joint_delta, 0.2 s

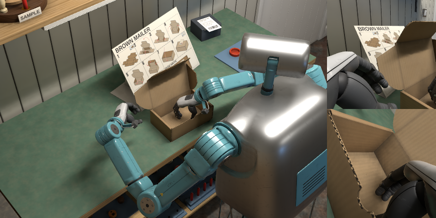R joints 64 24 -74 113 26 -80 54, 480 -13 798, 2 -2 -100, 90 44 1, 37, tips 14 20 124, 21 72 125, 5 73 125. L joints 29 30 4 104 84 -74 0, 522 203 918, -5 -73 -68, -89 35 -31, 30, tips 15 -24 124, 21 -69 125, 4 -69 125. Torso joints 226. Base. Camera -526 964 2197, 55 -47 -69, -65 -76 -1

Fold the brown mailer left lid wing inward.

R497501498499495503501498t502503500i500500500m500500500 L503502511484503501540499t500500500i500500500m500501500 B500500500
